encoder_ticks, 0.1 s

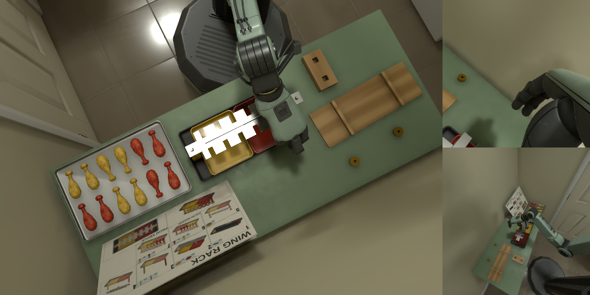R joints -25 7 112 15 -83 -21, 515 286 1057, 2 2 -100, 64 77 3, 81, tips 19 8 149, 31 107 150, 8 108 150, -14 48 80. Torso joints 833. Base. Camera 720 199 2028, -11 -5 -99, -31 95 -1
1759,2131,3322,2220,1100,1803,81,19,8,149,31,107,150,8,108,150,-14,48,80,833,0,0,2048

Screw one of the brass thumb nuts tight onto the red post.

1669,2156,3267,2169,1134,1857,62,19,19,149,31,97,150,9,97,150,-14,48,80,833,0,0,2048
